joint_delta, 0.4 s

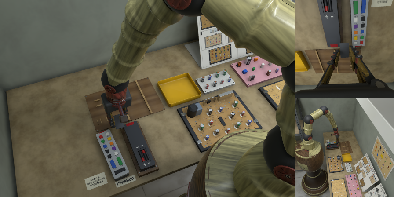R joints 23 16 51 91 -16 16 48, 498 -221 100, 8 -12 -99, 83 56 0, 33. Torso joints 265. Base. Camera 290 287 957, 11 -59 -80, -98 -21 2

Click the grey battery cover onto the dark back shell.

R483440513625622473398497 B500500500
